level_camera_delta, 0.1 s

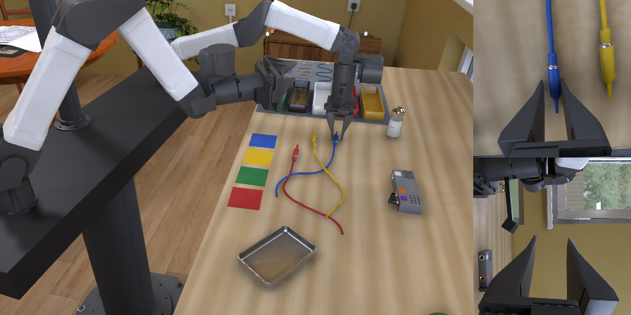R 127 316 842, 96 -4 27, -2 -99 -10, 37. L 280 528 913, 2 99 -10, -96 5 26, 21. Camera 541, 0 55 84, 100 -1 0

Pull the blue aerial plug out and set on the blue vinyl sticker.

R500500500 L500500500500500500498
